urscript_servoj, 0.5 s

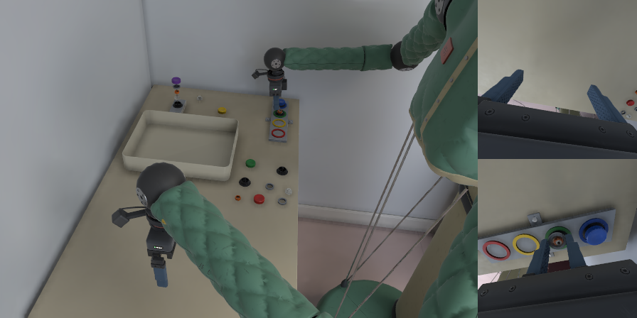R joints -11 48 1 103 49 -96 9, 513 -597 858, -13 1 -99, 0 -100 -1, 28. L joints 47 57 -54 108 68 -94 43, 716 367 1076, 0 0 -100, 0 -100 0, 110. Torso joints 916. Base. Camera 543 867 1803, 6 -75 -65, -99 -12 4
servoj([-0.1931, 0.8424, 0.0205, 1.7954, 0.8533, -1.6706, 0.1534]) # right
rq_move(189) # right
servoj([0.8171, 0.9962, -0.9443, 1.8793, 1.1928, -1.6440, 0.7424]) # left
rq_move(0) # left
set_torso([0.916])
set_base([0.000, 0.000, 0.0000])

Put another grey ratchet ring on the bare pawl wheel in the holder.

servoj([-0.2154, 0.8413, 0.0274, 1.8026, 0.8508, -1.6585, 0.1537]) # right
rq_move(220) # right
set_base([0.000, 0.000, 0.0004])
